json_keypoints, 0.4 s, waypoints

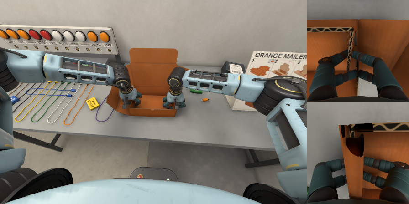R 475 -95 -2, 1 -10 -100, -2 99 -10, 3, tips 19 -6 106, 19 14 105, -19 14 106, -19 -6 106. L 479 148 26, 21 0 -98, 0 100 0, 0, tips 18 -8 122, 19 -22 130, -19 -7 105, -19 7 105. Base. Head 4 53. Camera 123 3 503, 60 4 -80, 6 -100 0
{"right": {"points": [473.9, -83.6, 117.2, 475.4, -107.0, -1.1, 474.8, -83.8, -3.4], "thumb": [18.5, -5.8, 105.6], "index": [18.6, 13.8, 104.9], "middle": [-18.6, 13.7, 105.7], "ring": [-18.6, -5.5, 105.7]}, "left": {"points": [454.3, 148.1, 143.5, 479.3, 157.8, 26.1, 479.3, 137.8, 26.1], "thumb": [18.3, -8.0, 122.3], "index": [18.6, -22.0, 130.5], "middle": [-18.6, -6.7, 104.6], "ring": [-18.6, 6.9, 104.5]}, "base": [0.0, 0.0, 0.000], "head": [0.063, 0.923]}

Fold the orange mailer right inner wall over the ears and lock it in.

{"right": {"points": [474.6, -83.1, 103.4, 475.2, -108.9, -14.2, 474.7, -89.1, -16.9], "thumb": [18.5, 1.3, 100.0], "index": [18.6, 4.1, 96.6], "middle": [-18.6, 1.5, 95.8], "ring": [-18.6, 6.6, 94.7]}, "left": {"points": [455.8, 148.5, 140.2, 480.5, 167.5, 22.8, 480.6, 129.9, 22.8], "thumb": [18.3, 22.7, 129.5], "index": [18.6, -6.8, 123.5], "middle": [-18.6, 3.7, 97.8], "ring": [-18.6, -3.5, 97.8]}, "base": [0.0, 0.1, 0.000], "head": [0.064, 0.924]}
